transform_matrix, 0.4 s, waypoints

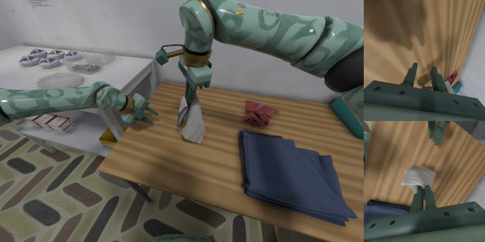R 543 -25 1013, 17 7 -98, 91 38 18, 7. L 589 133 861, 33 -53 -78, 51 -60 62, 34. Base. Head 0 47. Camera 200 0 1252, 68 0 -73, 0 -100 0
right matrix: -0.381 0.908 0.173 0.543 0.925 0.375 0.066 -0.025 -0.005 0.185 -0.983 1.013; gripper: 0.007
left matrix: 0.797 0.508 0.327 0.589 0.599 -0.599 -0.531 0.133 -0.074 0.620 -0.781 0.861; gripper: 0.034
base: 0.000 0.000 0.000
head: 0.001 0.819

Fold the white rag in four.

right matrix: -0.097 0.977 0.188 0.544 0.995 0.088 0.055 -0.048 0.038 0.192 -0.981 1.031; gripper: 0.006
left matrix: 0.797 0.507 0.327 0.589 0.599 -0.599 -0.532 0.133 -0.074 0.620 -0.781 0.861
